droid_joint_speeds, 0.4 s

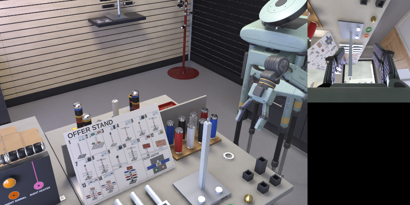R joints -70 103 56 92 89 87 162, 795 182 276, 62 -4 -78, 14 99 5, 78. Torso joints 529. Base. Camera 1750 544 918, -64 -58 -50, -66 75 -1

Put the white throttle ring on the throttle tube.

[-0.24, -0.34, 0.12, 0.70, 0.12, -0.17, -0.05, 0.41, -0.001, 0.000, 0.000, 0.000]
